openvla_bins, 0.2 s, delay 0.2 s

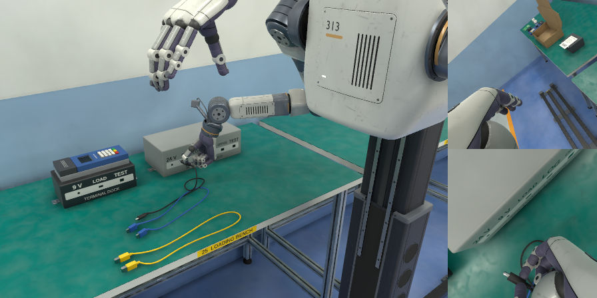R -126 55 1287, -69 72 -11, 32 44 84, 1, tips 18 34 107, 19 55 109, 6 45 63, -10 43 56, -22 42 51. L -50 -116 600, 1 90 43, 82 -25 51, 96, tips 15 12 123, 21 -106 124, 4 -106 125, -13 -107 122, -28 -104 102. Base. Camera 677, -1 -90 -43

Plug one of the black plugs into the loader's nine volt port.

139 128 137 116 150 140 0 128 128 128 128 128 128 128 128 128 128 128 128 128 128 128 128 128 128 128 128 128 255 128 128 128 128 128 128 128 128 128 128 128 128 128 128 128 128 128 128
